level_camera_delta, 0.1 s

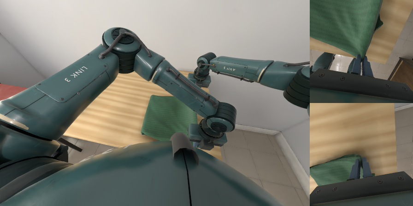R 229 435 451, 2 99 10, 98 0 -20, 9. L 174 435 144, 2 100 0, 98 -2 -19, 6. Base. Head 12 50. Camera 529, 0 77 64, 100 0 0

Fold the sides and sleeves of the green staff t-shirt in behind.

R500500500500500500497 L501500505500500500499 B500500500 E499499
